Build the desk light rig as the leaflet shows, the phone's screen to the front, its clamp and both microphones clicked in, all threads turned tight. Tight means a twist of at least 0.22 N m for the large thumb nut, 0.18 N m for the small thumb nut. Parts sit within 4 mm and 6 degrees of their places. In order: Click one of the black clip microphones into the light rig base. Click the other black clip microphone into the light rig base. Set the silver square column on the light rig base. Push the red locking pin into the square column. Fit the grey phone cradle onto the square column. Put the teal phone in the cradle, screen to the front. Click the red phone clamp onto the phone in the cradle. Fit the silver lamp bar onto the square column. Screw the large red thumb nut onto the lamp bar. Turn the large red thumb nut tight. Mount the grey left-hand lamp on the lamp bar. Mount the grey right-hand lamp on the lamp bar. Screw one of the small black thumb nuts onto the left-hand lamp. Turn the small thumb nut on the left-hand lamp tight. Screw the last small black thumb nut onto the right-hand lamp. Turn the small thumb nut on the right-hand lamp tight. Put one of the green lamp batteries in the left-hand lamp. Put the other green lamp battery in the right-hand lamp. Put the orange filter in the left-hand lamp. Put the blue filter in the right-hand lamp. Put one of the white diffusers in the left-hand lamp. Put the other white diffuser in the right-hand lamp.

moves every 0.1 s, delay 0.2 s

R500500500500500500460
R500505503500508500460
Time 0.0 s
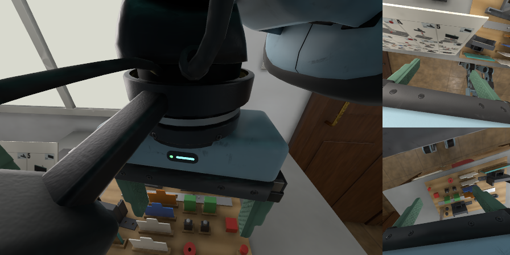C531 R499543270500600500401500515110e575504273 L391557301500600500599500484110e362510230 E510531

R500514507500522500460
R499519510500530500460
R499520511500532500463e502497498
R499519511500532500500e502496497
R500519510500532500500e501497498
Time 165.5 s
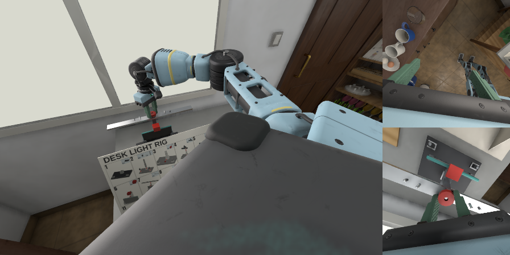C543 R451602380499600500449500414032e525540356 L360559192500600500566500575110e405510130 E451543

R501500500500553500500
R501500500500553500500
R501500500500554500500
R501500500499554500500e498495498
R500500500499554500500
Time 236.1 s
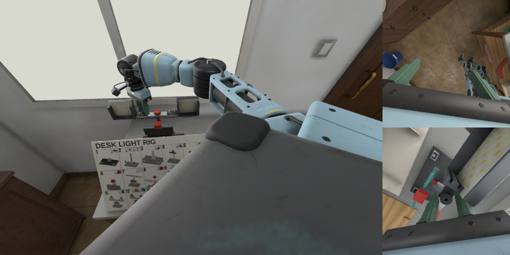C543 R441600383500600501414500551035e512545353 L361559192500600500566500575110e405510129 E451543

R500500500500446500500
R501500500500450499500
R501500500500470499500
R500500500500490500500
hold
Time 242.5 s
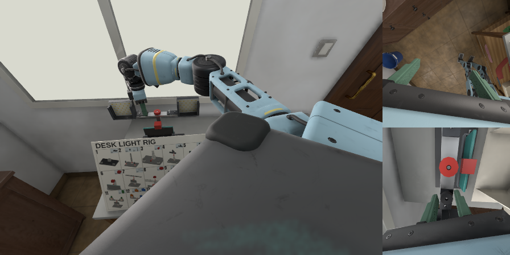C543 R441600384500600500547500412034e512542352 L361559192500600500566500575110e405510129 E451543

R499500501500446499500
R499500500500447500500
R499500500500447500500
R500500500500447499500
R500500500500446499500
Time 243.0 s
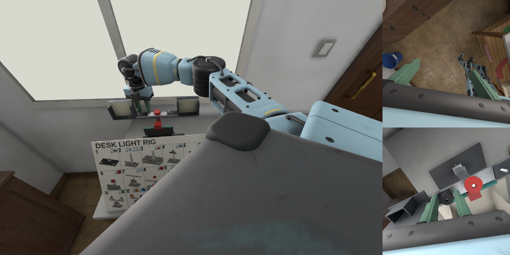C543 R441600384500600500600500495034e512543352 L361559192500600500566500575110e405510129 E451543

R499500500500446499500
R499500500500446500500
R500500499499446500500
R500500499500447499500
R500500499500447499500
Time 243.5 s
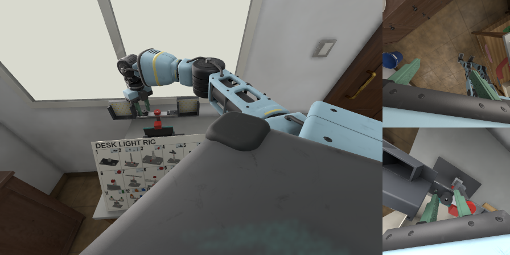C543 R441600384500600501556500583034e512544352 L361559192500600500566500575110e405510130 E451543

R500500499500446499500e500497500
R500500500500447500500
R500500500499447500500
R500501500499446499500
R500500500500446499500
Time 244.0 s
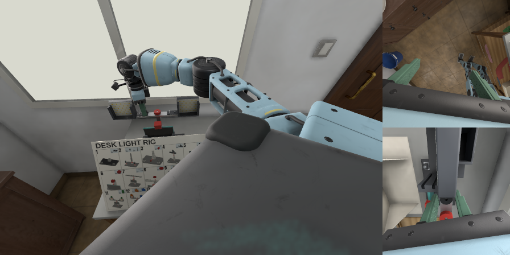C543 R441600383500600501458499591034e512544353 L361559192500600500566500575110e405510130 E451543

R500500499500450499500
R501500499500469500500
R500500500
R500500501500499500500
hold
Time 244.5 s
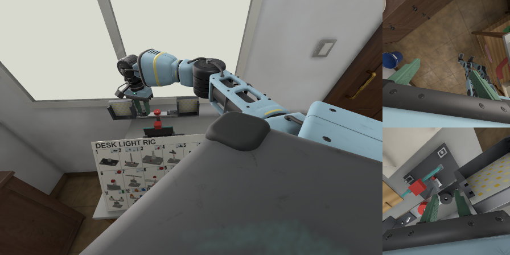C543 R441601383500600500403500525034e512544353 L361559192500600500566500575110e405510130 E451543

R500500500500497500500
R500500500500477500500
R500500500500457499500
R501500500500449499500
R501500500500447499500
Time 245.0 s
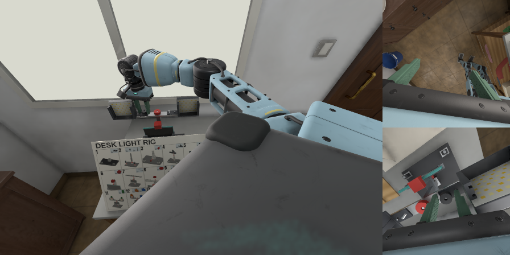C543 R441601383500600500400500509034e512544353 L361559192500600500566500575110e405510130 E451543

R501500500500446499500
R500500500499450499500
R500500500499469500500
hold
R500500500500499500500
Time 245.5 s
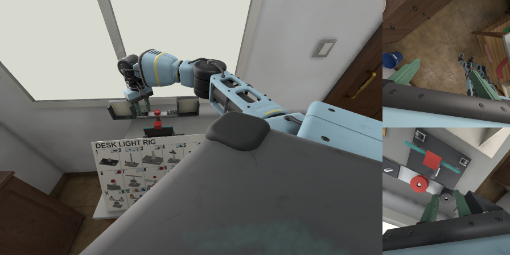C543 R441600383500600500437500422034e512545353 L361559192500600500566500575110e405510130 E451543

hold
R500500500500500500482
hold
hold
hold
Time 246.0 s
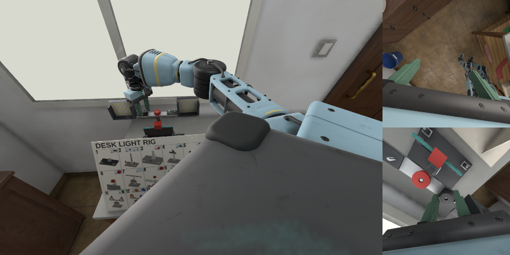C543 R441600383500600500445500416026e512545353 L361559192500600500566500575110e405510130 E451543

R500500500500504500500
R500501500500523500500
R500501499500543500500
R500501499500552500500e500496500
R500501500500553500500
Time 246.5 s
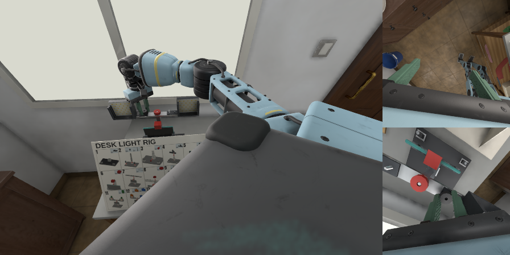C543 R441600383500600500426500432025e512545353 L361559192500600500566500575110e405510130 E451543

R500501500500554500500
R500501500500554500500
R500501500500553500500
R500501500500554500500
R500501500500554500500
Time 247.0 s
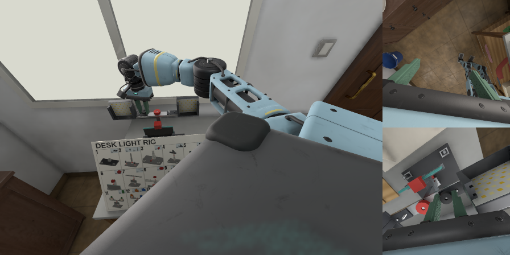C543 R441600383499600500404499528025e513544353 L361559192500600500566500575110e405510129 E451543

R500501500500554500500
R500501500500553500500
R501500501499553500500
R501500501499554500500
R500501500500554500500
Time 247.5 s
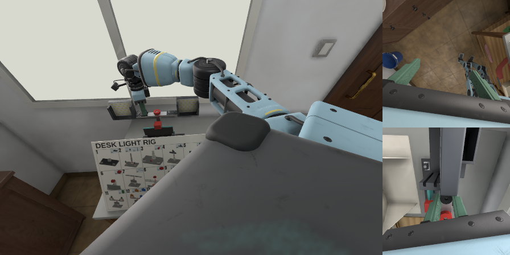C543 R441600383500600501474499597025e512544353 L361559192500600500566500575110e405510129 E451543

R500501500500554500500e499496499
R501501500500554501500
R501501500500553501500
R500501501500554500500
R500501501500554500500
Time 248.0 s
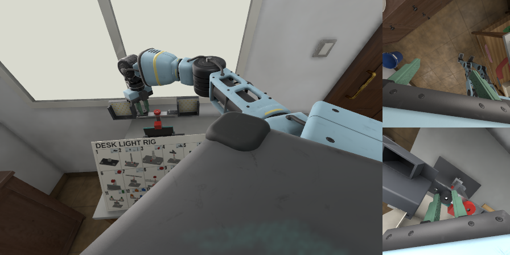C543 R441600384500600501570500572025e512543353 L361559192500600500566500575110e405510130 E451543

R501501500500554501500
R501501500500553501500
R501501500500554500500
R501501500500554500500
R501501500500555500500
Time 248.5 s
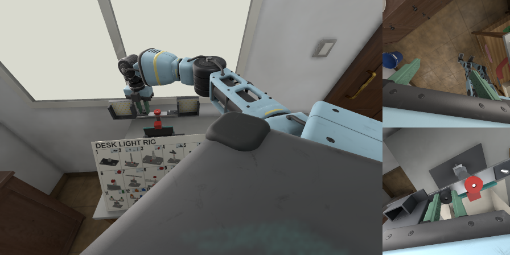C543 R441600384500600501597500478025e512543353 L361558192500600500566500575110e405510129 E451543

R501501500500554500500
R501501499500554500500
R501502499500554500500e500496499
R501502500500550500500
R501502500500531500500
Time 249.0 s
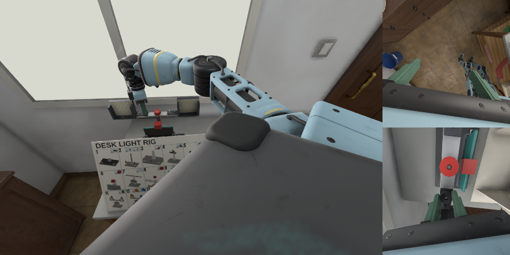C543 R441600383500600501531501405025e513543353 L361559192500600500566500575110e405510129 E451543

R501502500500511500510
hold
hold
hold
R500499500500496500500
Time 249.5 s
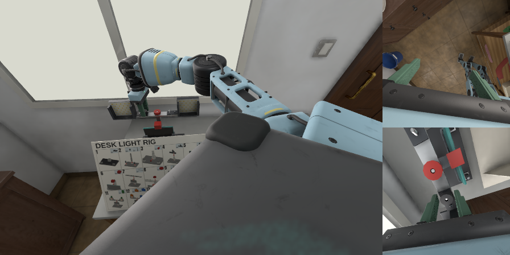C543 R442601383500600500493500400035e513542353 L361559192500600500566500575110e405510129 E451543

R500499500500478499500
R500500500500459499500
R499501500499450499500
R500500501499448499500
R499500501500449500500
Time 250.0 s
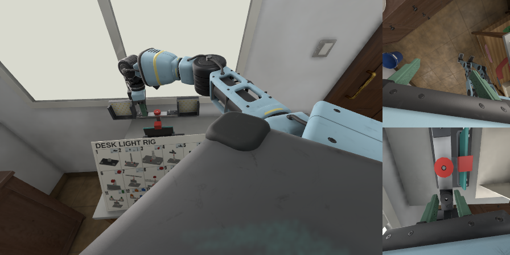C543 R442601383500600500535500406035e512542353 L361559192500600500566500575110e405510130 E451543

R500500501500449500500
R500500500500449500500
R499500500500449500500
R499501500500449499500
R499501498500449499500
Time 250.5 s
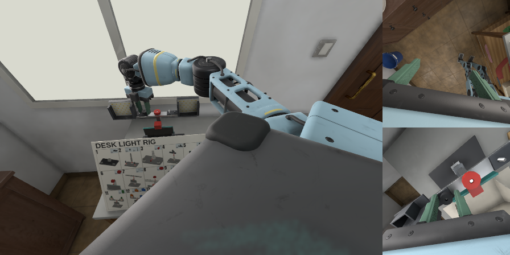C543 R441601384500600500597500477035e512543353 L361559192500600500566500575110e405510130 E451543

R499502497499448499500
R500501499499449499500
R500501499500449499500
R500501500500449500500
R500500500500449500500
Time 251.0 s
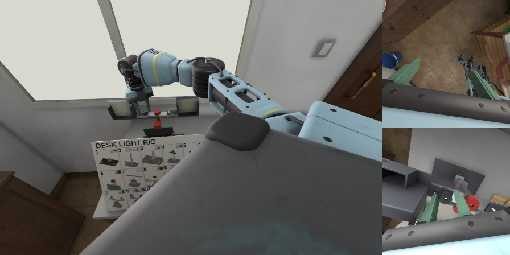C543 R441601384500600500573500568035e511544352 L361559192500600500566500575110e405510130 E451543

R500500500500449499500
R499499499500449499500
R499500499500449500500e500497500
R500500500499449500500
R501499500499449499500
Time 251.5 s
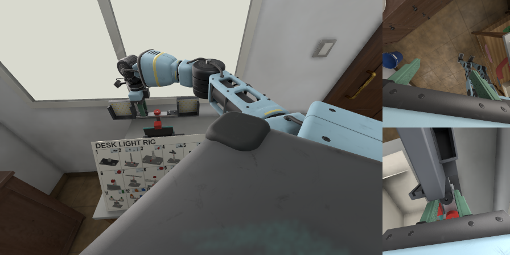C543 R441601383500600501484499599035e512545352 L361559192500600500566500575110e405510130 E451543

R500501499500448499500
R500501499500448500500
R501500500500449500500
R501500500500453499500
R500500499500471499500
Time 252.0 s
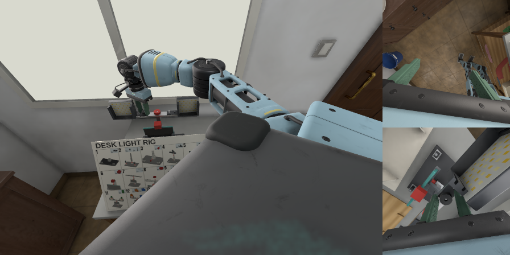C543 R441601383500600500409500541035e512545353 L360559192500600500566500575110e405510130 E451543

R499501497499490499500
hold
R500501495499499500500
hold
hold
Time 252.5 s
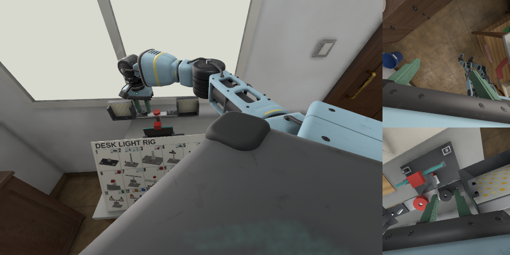C543 R441601384500600501400500507035e512545352 L360559192500600500566500575110e405510130 E451543

R500501493499497499500
R500501492499494499500
hold
R500502495499498500482
hold
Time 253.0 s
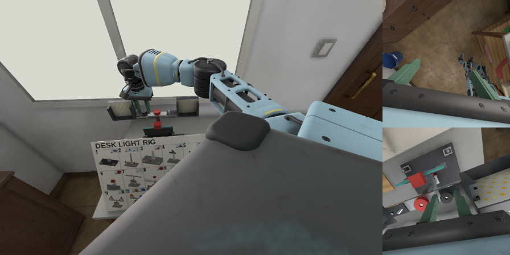C543 R441601383500600501400500502035e513544353 L360559192500600500566500575110e405510129 E451543

hold
hold
R500501500499504499500
R500501500500521500500
R500501500500540500490
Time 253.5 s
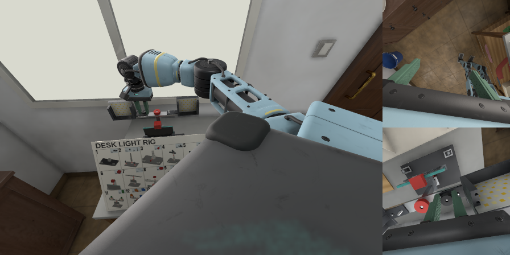C543 R441601382499600501400499502025e513545353 L360559192500600500566500575110e405510130 E451543

R500501501500549500500
R500501501500550500500
R501501500500550500500
R501502500500550500500e499497500
R502502500499550499500
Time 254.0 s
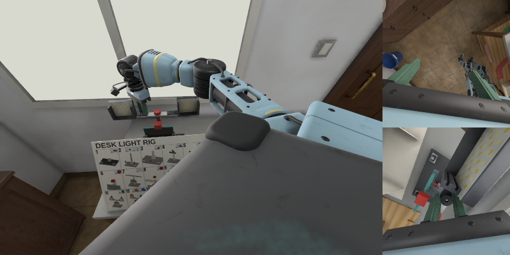C543 R440601383499600501431499572024e512545353 L360559192500600500566500575110e405510130 E451543

R502502500499549499500
R502502499499549500500
R502502498499550500500
R502502498499550500500
R502502497499549499500
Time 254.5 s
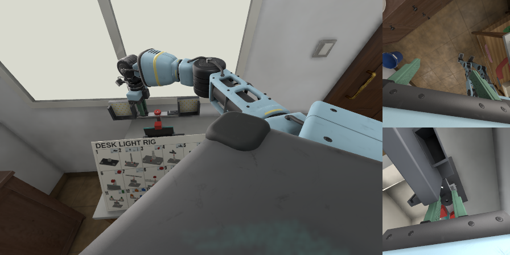C543 R440601383499600501518499598024e512544352 L360559192500600500566500575110e405510129 E451543

R502502497499549499500
R502502496499550500500
R501502496499551500500
R501502497499547500500
R500502497499529500500
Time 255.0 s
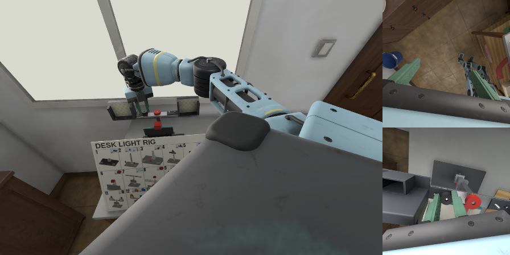C543 R441601384499600501591500542025e512544353 L360559192500600500566500575110e405510130 E451543

hold
R499501499500502500500
hold
hold
R500501500500499500512
